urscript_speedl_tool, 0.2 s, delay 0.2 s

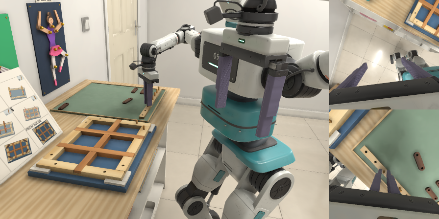R -66 495 1175, 0 100 0, -48 0 87, 19. L 163 224 479, 0 100 0, -38 0 92, 128. Base. Camera 537, 1 41 91, 100 -3 0

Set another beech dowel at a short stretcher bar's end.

speedl(in_tool([0.000, 0.000, 0.000, 0.00, 0.00, 0.00]), a=5) # right
rq_move(255) # right
speedl(in_tool([0.000, 0.000, 0.000, 0.00, 0.00, 0.00]), a=5) # left
rq_move(0) # left
set_base([0.000, 0.000, 0.00])
